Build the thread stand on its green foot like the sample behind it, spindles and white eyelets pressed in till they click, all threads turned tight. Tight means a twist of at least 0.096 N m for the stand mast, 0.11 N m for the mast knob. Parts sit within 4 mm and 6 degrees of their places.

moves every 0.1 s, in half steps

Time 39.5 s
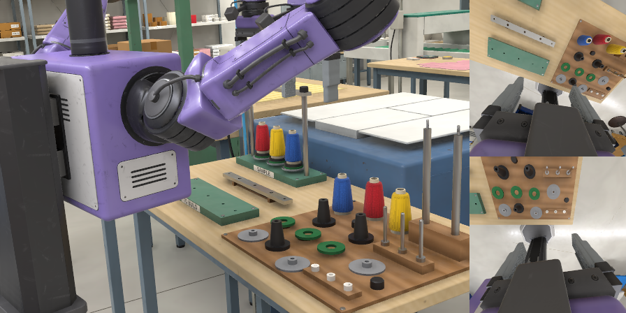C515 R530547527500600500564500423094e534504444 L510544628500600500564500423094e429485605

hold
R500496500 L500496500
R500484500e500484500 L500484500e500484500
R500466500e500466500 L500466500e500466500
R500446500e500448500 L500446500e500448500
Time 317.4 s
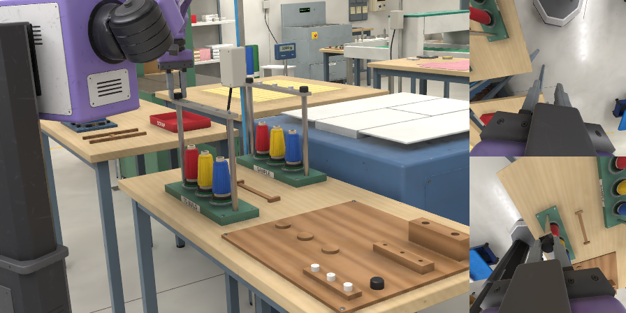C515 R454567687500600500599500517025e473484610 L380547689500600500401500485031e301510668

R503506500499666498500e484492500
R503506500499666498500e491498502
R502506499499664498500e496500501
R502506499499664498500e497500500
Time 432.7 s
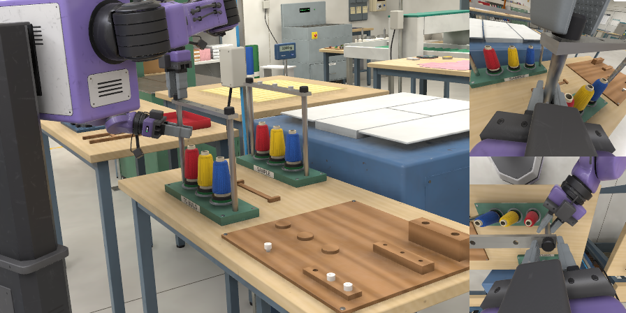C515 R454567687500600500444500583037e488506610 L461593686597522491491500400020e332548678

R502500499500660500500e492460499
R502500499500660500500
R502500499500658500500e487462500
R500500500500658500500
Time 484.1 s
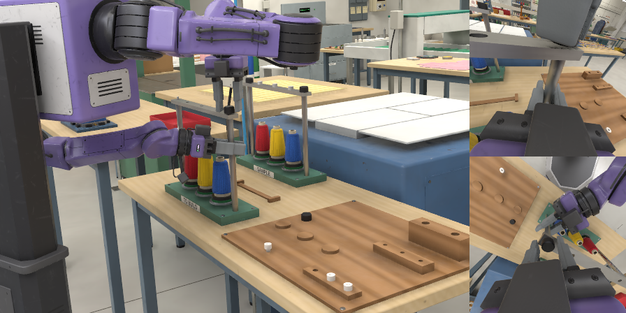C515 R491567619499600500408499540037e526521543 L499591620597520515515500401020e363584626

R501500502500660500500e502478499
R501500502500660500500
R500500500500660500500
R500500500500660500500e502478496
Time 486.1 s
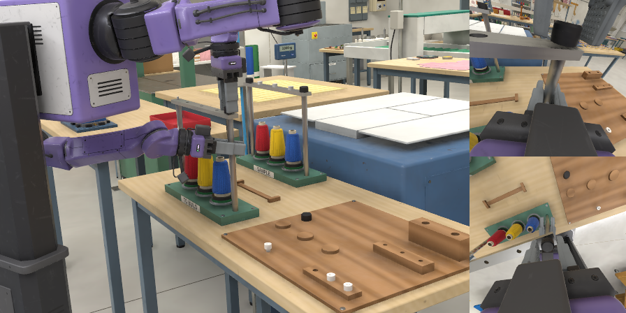C515 R491567619500600500524500403037e526504543 L499591620597520515515500401020e363584626

hold
hold
R500500500500506500463
hold
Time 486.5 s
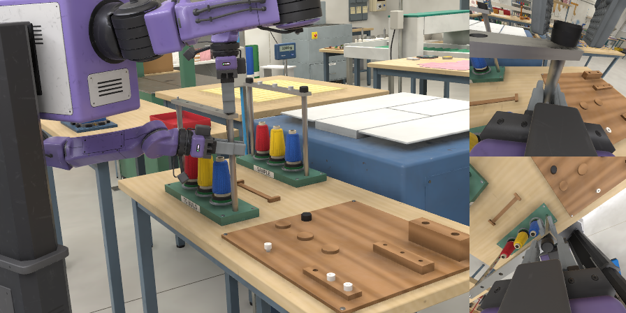C515 R491567619500600500502500400035e526504543 L499591620597520515515500401020e363584626

hold
hold
R500500500500476500500
R500500500500432500500
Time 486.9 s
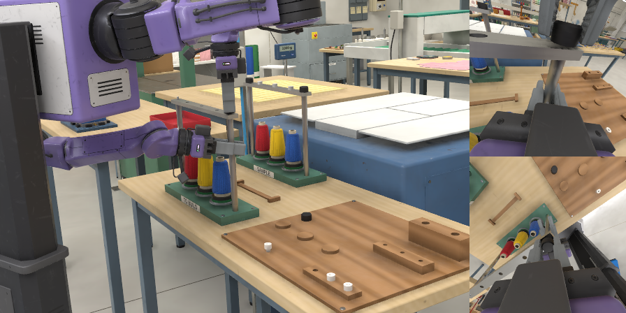C515 R491567619500600500506500400025e526504543 L499591620597520515515500401020e363584626

R500500500500388500500e502518499
R500500500500360500500
R500500500500348500500
R500500500500342500500e502526499
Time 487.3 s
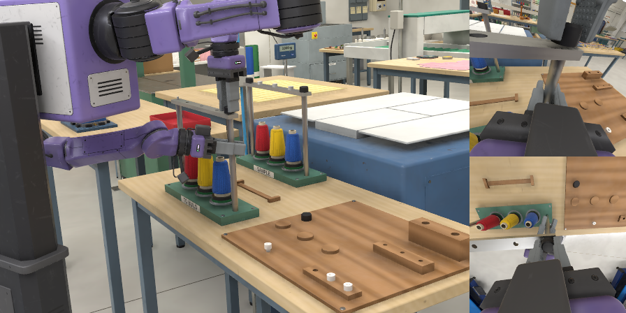C515 R491567619501600500567500426025e526506543 L499591620597520515515500401020e363584626

R500500500500340500500
R500500500500340500500
R500500500500340500500e500522500
R500500500500340500500
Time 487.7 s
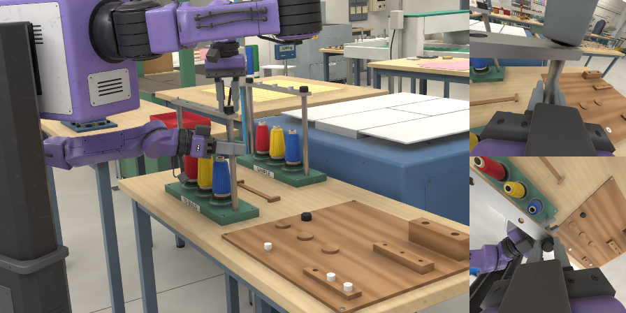C515 R491567619500600500600500498025e527509543 L499591620597520515515500401020e363584626

R500500500500340500500
R500500500500340500500e502522499
R500500500499340498500
R500500500499340498500e500524500
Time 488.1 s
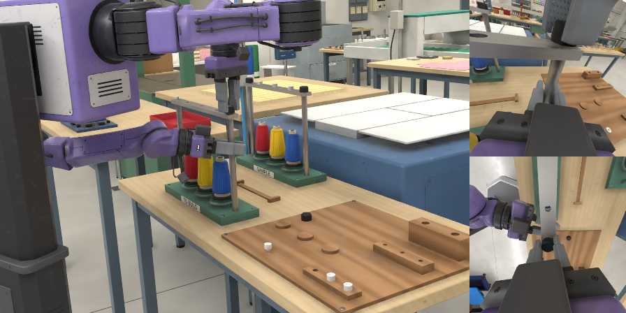C515 R491566619500600501571499571025e527512542 L499591620597520515515500401020e363585627

R500500500499338498500
R500500500499338498500e500522500
R500500500499338498500
R500500500499340498500e498526504
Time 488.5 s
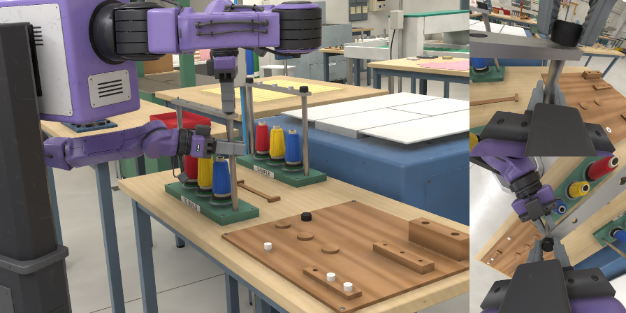C515 R491566619500600501496499600025e527515543 L499591620597520515515499401020e363585627

R500500500499340498500
R500500500500340500500
R500500500500340500500e499524498
R500500500499340498500
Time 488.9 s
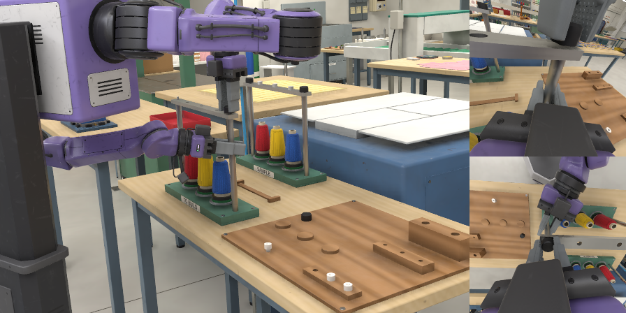C515 R491566619499600501425499566025e526518543 L499591620597520515515499401020e363584626

R500500500499340498500e498528501
R500500500499340498500
R500500500499340498500e497530505
R500500500499340498500
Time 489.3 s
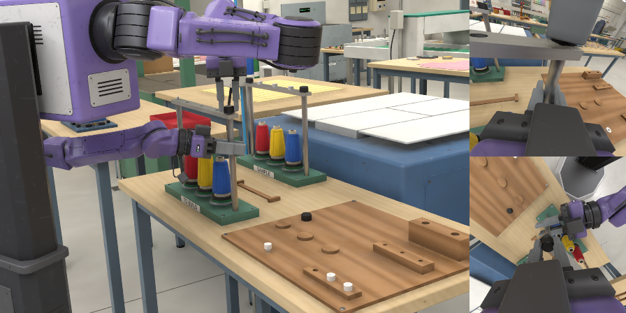C515 R491566619499600500400499491025e526522543 L499591620597520515515499401019e363584626

R500500500499338498500
R500500500499338498500e495530507
R500500500500364500500
R500500500500408500500
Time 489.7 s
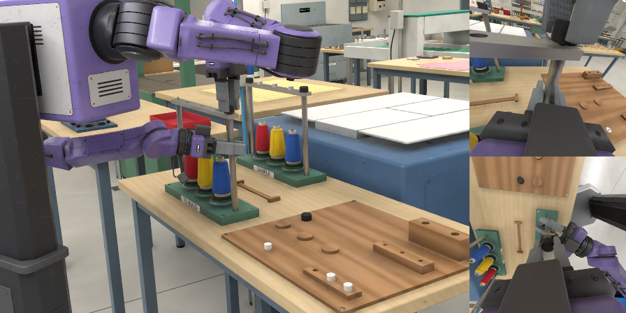C515 R491566619500600499435499424025e525526544 L499591620597520515515500401019e363585626

hold
hold
R500500500502492499500
hold
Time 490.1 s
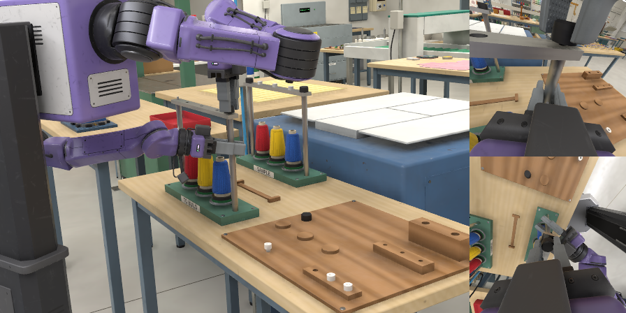C515 R491566619500600499447499416025e525528544 L499591620597520515515500401019e363585626

hold
hold
hold
R500500500500500500512
hold
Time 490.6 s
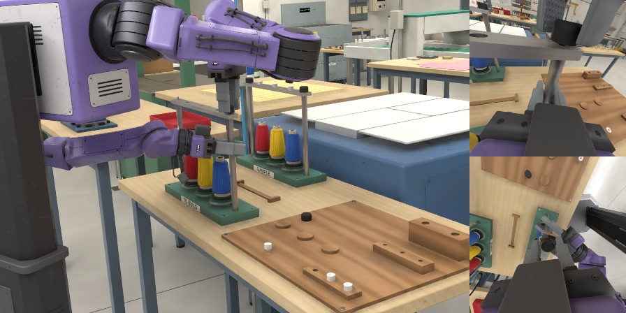C515 R491566619500600499447499415037e525528544 L499591620597520515515500401019e363585626

hold
hold
R498498501502524499500
R498500501502568499500
R498500501500612500500e503480500
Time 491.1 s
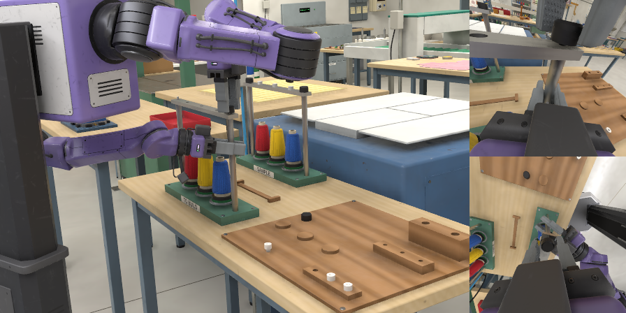C515 R491566619500600500440500420037e525527544 L499591620597520515515500401019e363585626

R501500502500640500500
R501500502500654500500
R501498502500658500500e505474493
R500498500500660500500
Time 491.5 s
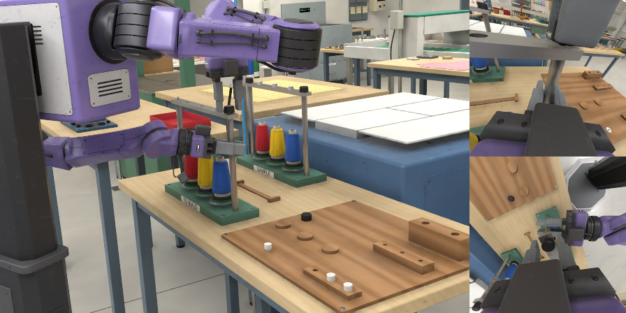C515 R491566619500600500402500481037e526523543 L499591620597520515515500401019e363584626

R500500500500660500500e503480495
R500500500500660500500
R500500500500660500500
R500500500500660500500e502476499
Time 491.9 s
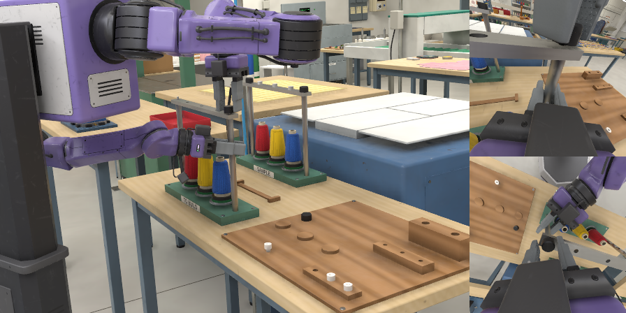C515 R491566619500600500419500558037e526519543 L499591620597520515515500401019e363585626

R500500500500660500500
R500500500500660500500e502482496
R500500500500660500500
R500500500500660500500
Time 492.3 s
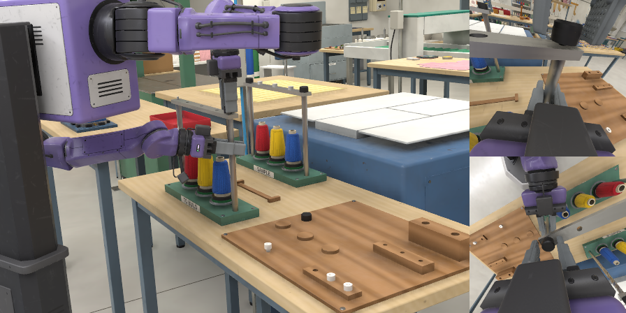C515 R491566619500600500486500599037e527516542 L499591620597520515515500401019e363585627

R498498501500660500500e500480500
R498500501500660500500
R498500501500660500500
R500500500500660500500e500480500
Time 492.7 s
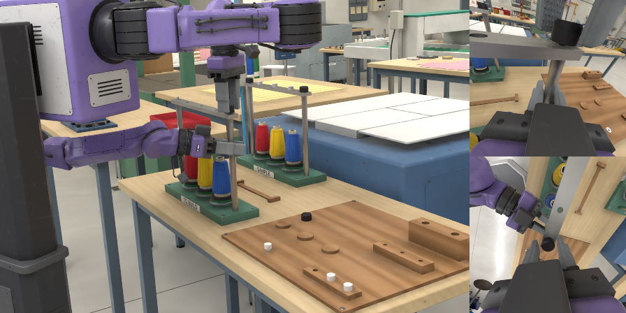C515 R491566619500600500562500578037e527513543 L499591620597520515515500401019e363584626

R500500500500660500500
R500500500500660500500e500484500
R500500500500660500500
R500500500500660500500
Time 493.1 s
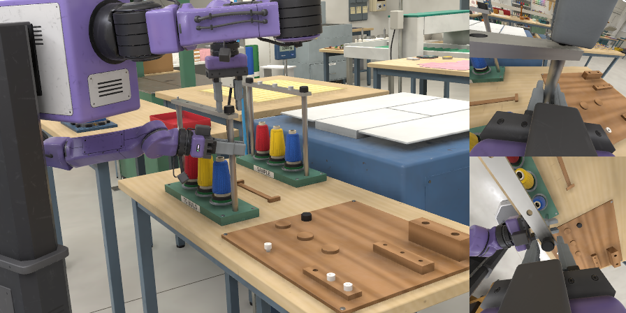C515 R491566619500600500600500509037e527510543 L499591620597520515515500401019e363585626

R500500500500662500500e498478501
R500500500500662500500
R500500500500662500500e498482501
R500498500500660500500
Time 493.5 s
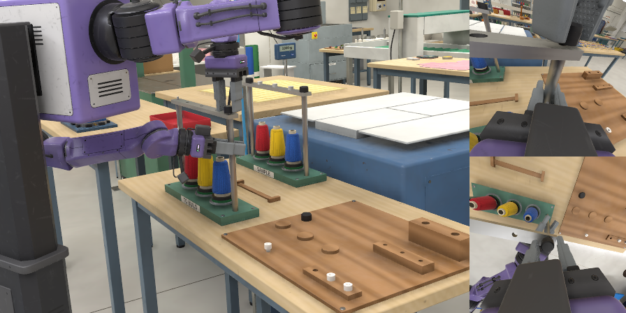C515 R491566619501600500574499433037e526506543 L499591620597520515515500401019e363585626

R500498500500660500500e499480498
R500498500500636500500
R500500500500592500500
hold
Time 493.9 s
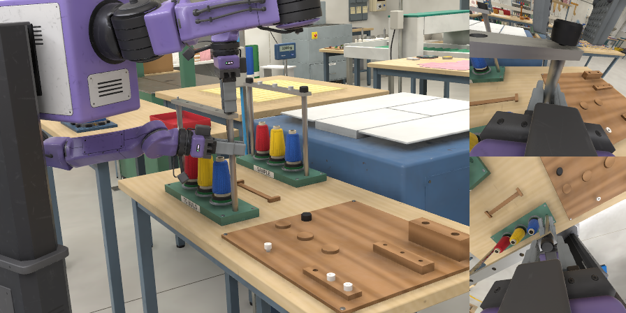C515 R491566619500600499511499401037e526503543 L499591620597520515515500401019e363585626

R498500501502520499500
R498500501502506499463
hold
R500500500500500500500
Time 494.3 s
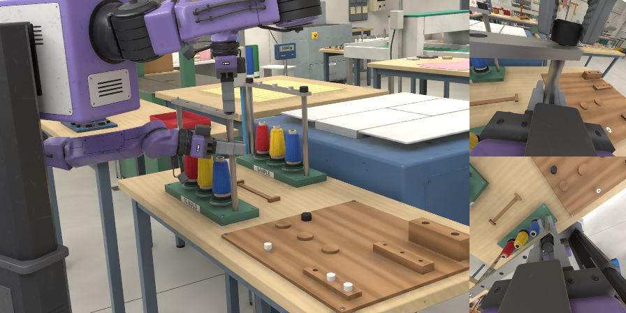C515 R491566619500600500502500400025e526503543 L499591620597520515515500401019e363585626

hold
R500500500500476500500
R500500500500432500500e502514499
R500500500500388500500
R500500500500360500500e503524495
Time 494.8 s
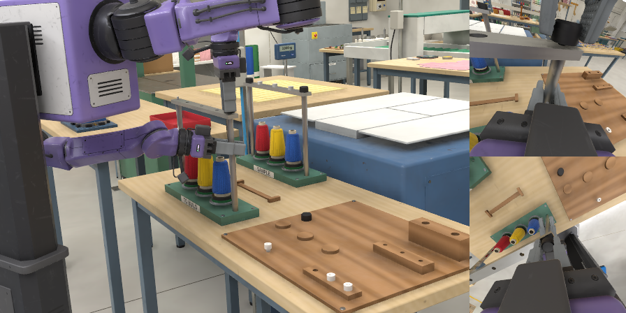C515 R491566619501600500526500403025e526504543 L499591620597520515515500401019e363585626

R500500500500348500500
R500500500500342500500e502526499
R500500500500340500500
R500500500498340501500
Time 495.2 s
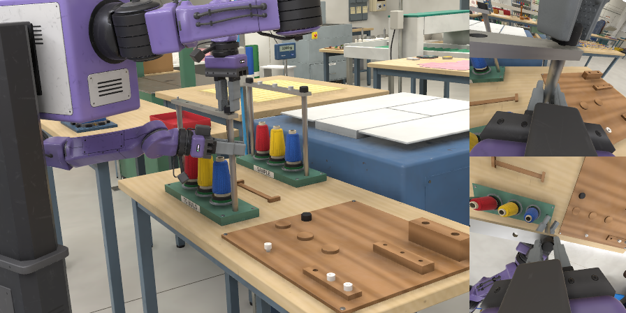C515 R491566619501600500586500450025e527508543 L499591620597520515515500401019e363584626

R500498500498340501500e502522499
R500498500500340500500
R500498500500340500500
R500498500500340500500e502522499
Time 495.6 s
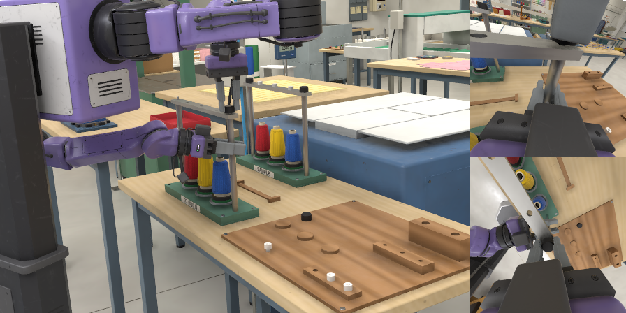C515 R491566619500600501596500528025e527510542 L499591620597520515515500401019e363585626

R500498500499340498500
R500498500499340498500e500526497
R500498500499340498500
R500498500499338498500
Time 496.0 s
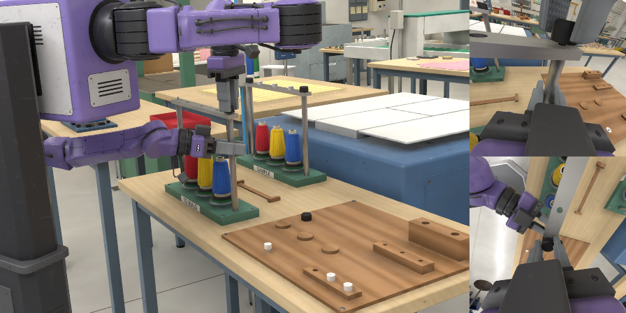C515 R491566619500600501546500589025e527514542 L499591620597520515515500401019e363585626

R500498500499338498500e498522501
R500498500500338500500
R500498500500340500500
R500498500500340500500e498524501
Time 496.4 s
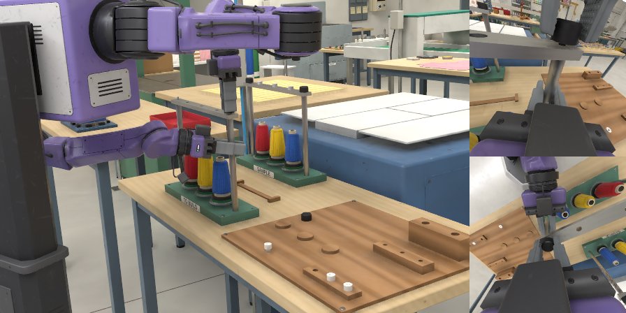C515 R491566619499600500466499594025e527517543 L499591620597520515515500401019e363584626

R500498500499340498500
R500498500499340498500
R500498500500340500500e497526505
R500498500500340500500
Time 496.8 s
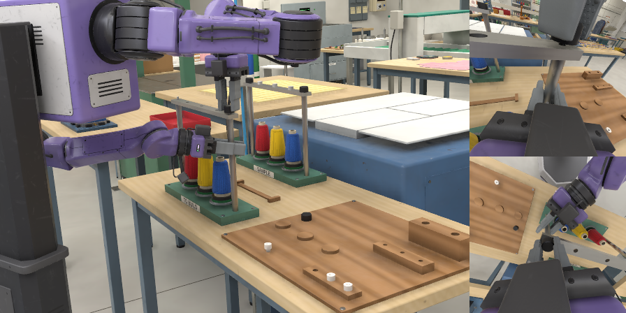C515 R491566619499600500409499540025e526520543 L499591620597520515515500401019e363585627

R500498500500340500500
R500498500502340499500e495528504
R500498500500340500500
R500500500500338500500e496534501
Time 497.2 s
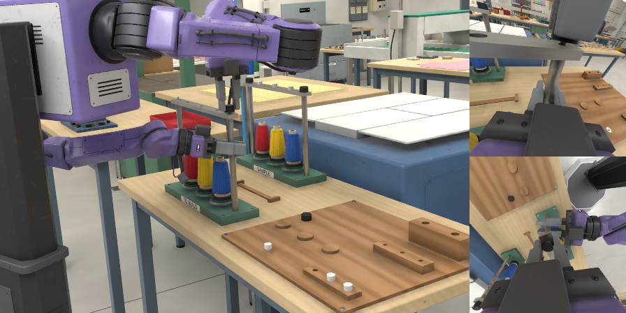C515 R491566619500600500408500461025e526524543 L499591620597520515515500401019e363584626

R500500500500364500500
R500500500500406500500
hold
hold
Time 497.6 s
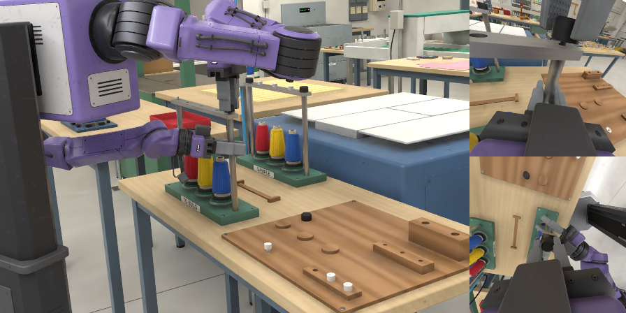C515 R491566619500600500445500417025e525527544 L499591620597520515515500401019e363584626

hold
hold
hold
R500490500500502500500 L498500501501500502518
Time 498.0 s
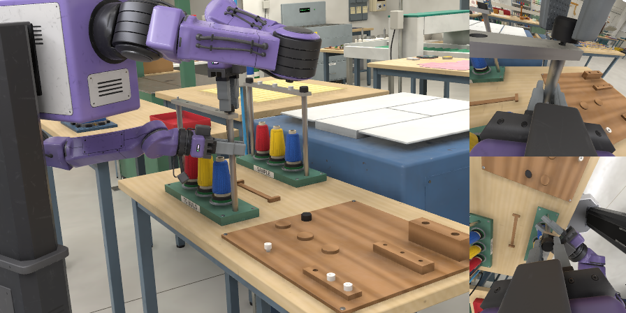C515 R491566619500600500447500415025e525527544 L499591620597520515515500401019e363584626

R500480500500508500500 L496500501
R500472497500520500500 L475494497
R498472494500532500500 L452490492500500500494e455504495
R496476488500544500500 L436486491496498498500
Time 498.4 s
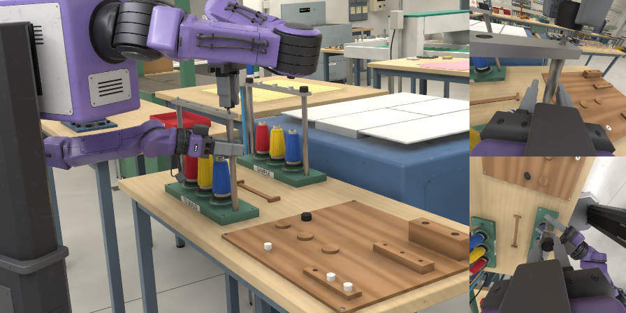C515 R492563619500600500441500419025e526525544 L497590620597520515515500401032e361585627

R496480483500550500500 L431486489493496498500
R497484477500554500500 L441486494486492496500
R499490473500556500500e500482474 L450488499478490495500
R503498469500558500500e498490466 L458488503474486493500
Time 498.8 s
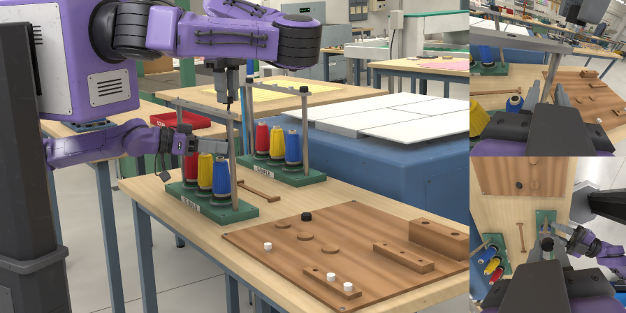C515 R491560616500600500422500437025e526521541 L487588619597520517518495402031e352585624

R505504465500558500500 L461488506470486491500
R508510462500558500500 L462488510470486491500
R512516461499556498500 L462486513470486491500
R517522461497556500500 L463484515470486491500e461494455
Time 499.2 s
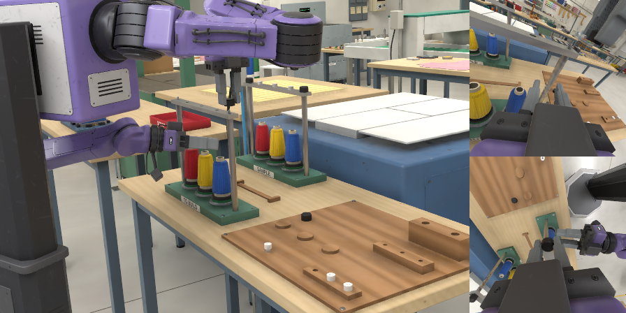C515 R492561610500600500407500463025e525520535 L481587620596518520524479405031e345585618

R524528460498556501500 L464484519470486491500
R530534460500558500500 L464484522470486488500
R534540459500558500500 L463484525470486488500
R538544461500558500500 L465484526470486488500
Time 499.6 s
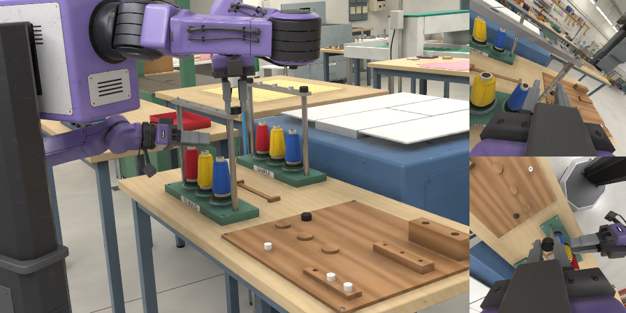C515 R496566605499600500400499491025e524519526 L476584623596517524529463412031e340584612

R541550462500556500500 L464482529470486488500
R542554463500556500500 L467482532471486487500
R545560463500556500500 L467482532471486487500
R545564463502558499500 L467482535471488487500e473488470
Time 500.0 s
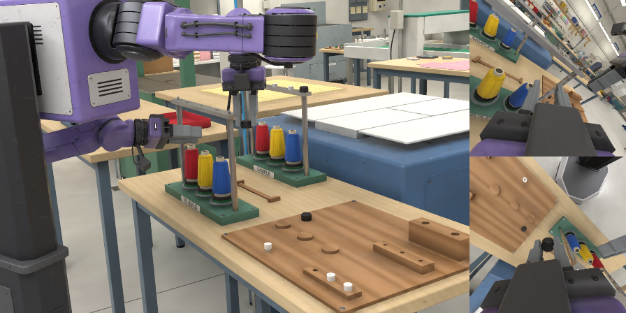C515 R502573599499600500402499520025e521517517 L471582627595515528532448421031e335582608

R544570462499558498500 L467480535471488487500e474488472
R541574462500558497500 L469480538470488486500
R537578460499556498500 L469480538470488486500
R531582459500556500500 L473482540470488486500
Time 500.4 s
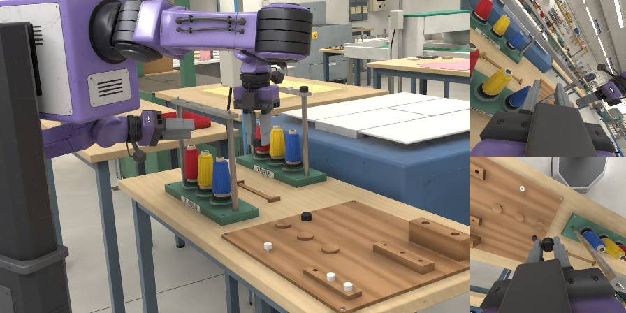C515 R508584594500600500412500548025e518516512 L466579632594513532532435431031e332580605

R527584460500556500500 L473482540470488486500
R521590460500558500500 L476482540472488484500
R517594461502558499500 L474482541472488484500
R510598461502558499500 L477482542472490484500
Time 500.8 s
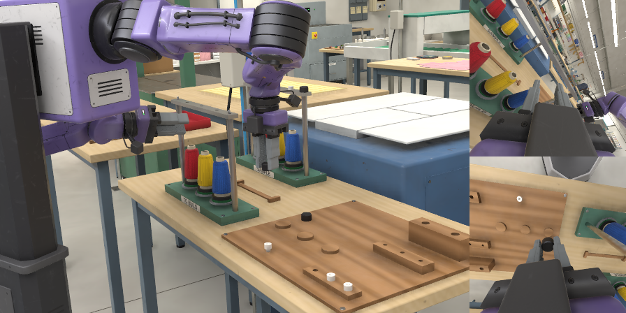C515 R512597588499600500430500571025e516515509 L462576638593511536531423444031e329579603

R508600462502556499500 L477482542472490484500
R503604466500556500500 L480482542472490484500
R500608469500556500500 L483482542473490483500
R498610476500556500500 L484484541473490483500
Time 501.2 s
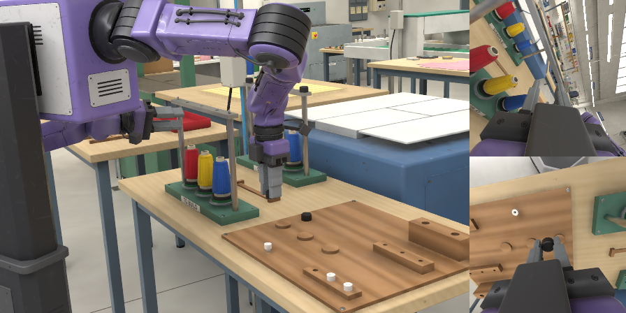C515 R513612583500600500453500588025e516517509 L459574644592509539526414457031e328579602

R496610480500556500500 L487486541472490481500
R497598487500548500500 L487486541472490481500
R497582490500540500500 L489488540472490481500
R499560496500526500500e503532516 L490488539472492481500
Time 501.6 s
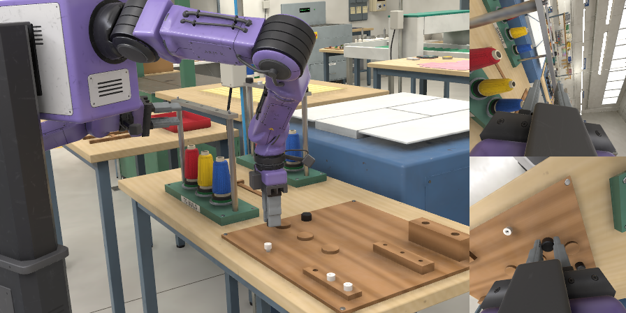C515 R513628580499600500478500597025e518522513 L457572650590506542520406471031e328578601

R497542497e500524510 L495488538472492481500e510504500
R500524500 L496490537474492480500e509506514
L501492536474492480500e507510525
L502494534474492480500e505510532
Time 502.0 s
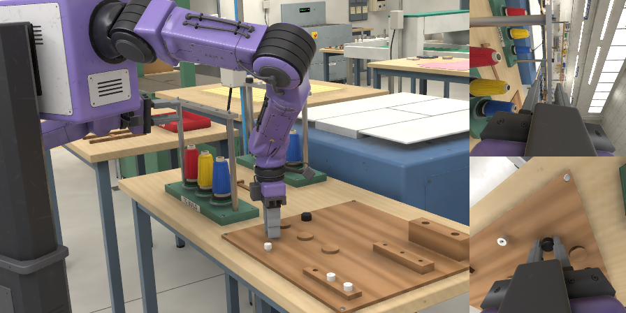C515 R513633580499600500484500599025e518526514 L457570656589503545511402485031e329579602

R500502500 L505494532474492480500e505510532
L506496526478494482500e507508525
L505496519481496487500e507506518
L503498513e506504511
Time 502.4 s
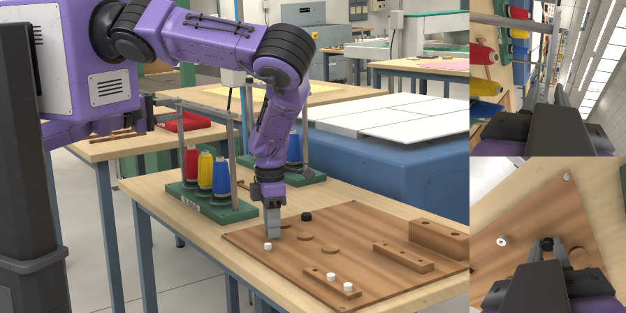C515 R513633580500600500484500599025e518526514 L457570660588501548502400497031e330580606

L501498507493498495500e504502505
hold
hold
hold
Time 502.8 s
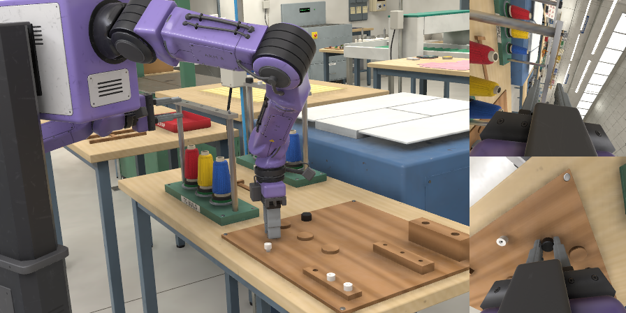C515 R513633580500600500484500599025e518526514 L457569661587500549500400500031e331581607

hold
R500500500500500500514 L522500511
R500496500 L542500523
R500474500 L558500530
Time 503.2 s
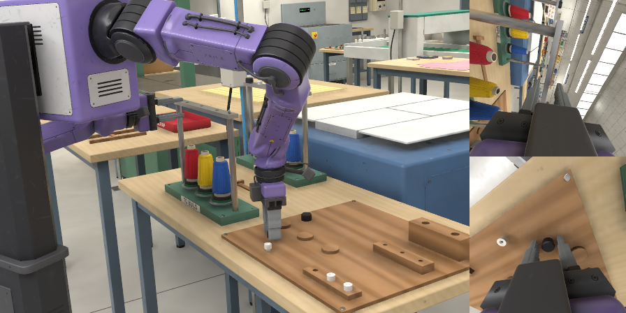C515 R513633580500600500484500599039e518526514 L459569662587500549500400500031e333582608

R501448502500500500507 L561500533500500500468
R501418502500494500500 L546500525
R500396500500486500500 L527496514
R502372499500472500500 L512484506
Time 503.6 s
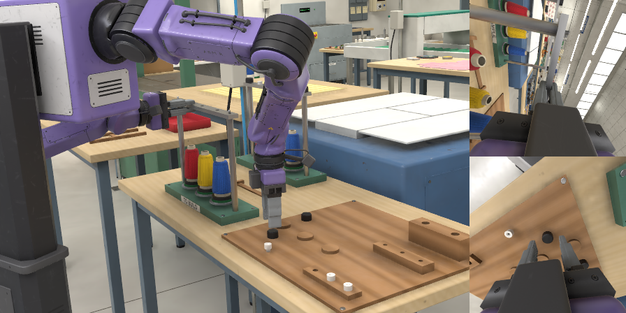C515 R513624580500600500482500598046e517521511 L466569665587500549500400500010e339584614

R507356499500462500500 L512468506
R516346500500452500500 L515450503
R520342499498446501500 L521442494
R526344497498444501500e465448457 L538444471e542506502
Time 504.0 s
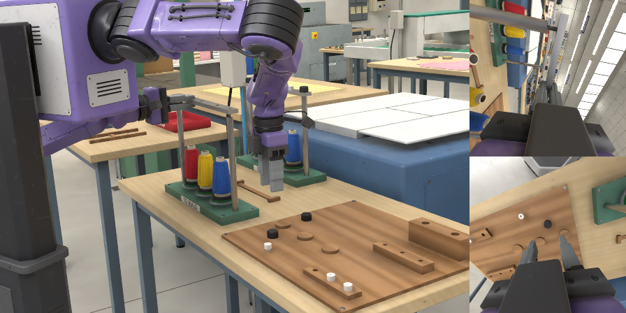C515 R514602580500600501462499593046e513512503 L466565665587501549501400499009e340584618

R532350498498442501500 L555454447e560506469
R539358494498442501500 L554466433493500495500e559506442
R545364486500440500500 L546476424489504493500
R554376477501442502500 L536484427483508488500
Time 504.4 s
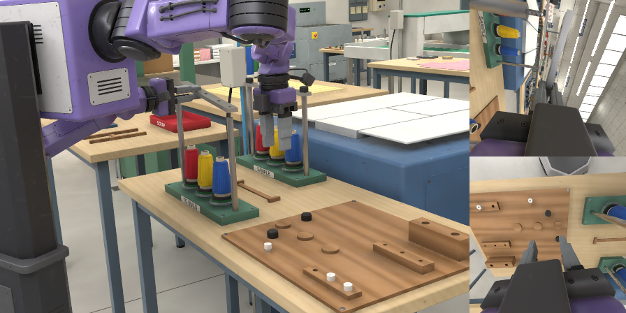C515 R518580582500600499437501578046e509506499 L471560664585501552502400498012e348585613

R561384474501442502500 L529492440475510485500
R568396479501442502500 L522494457466508481500
R570404482501442502500 L518496465461508478500
R567422484501450502500 L513496466457508476500
